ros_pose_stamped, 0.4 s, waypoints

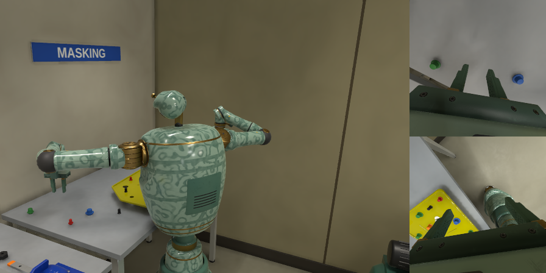R 284 -428 242, -1 0 -100, -98 -18 1, 110. L 459 457 105, -1 -1 -100, -58 -81 1, 39. Base. Camera -1124 742 794, 77 -58 -26, -59 -80 3
right_pose: {position: {x: 0.2840, y: -0.4283, z: 0.2418}, orientation: {x: 0.767, y: -0.641, z: -0.003, w: 0.006}}
right_gripper: {position: 0.1100}
left_pose: {position: {x: 0.4594, y: 0.4566, z: 0.1052}, orientation: {x: 0.952, y: -0.306, z: -0.002, w: 0.006}}
left_gripper: {position: 0.0392}
base: {forward: 0.0000, left: 0.0000, turn_left: 0.000}

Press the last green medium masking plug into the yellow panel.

right_pose: {position: {x: 0.2842, y: -0.4285, z: 0.2416}, orientation: {x: 0.768, y: -0.640, z: -0.004, w: 0.006}}
left_pose: {position: {x: 0.4881, y: 0.5778, z: 0.0789}, orientation: {x: 0.952, y: -0.305, z: -0.002, w: 0.002}}
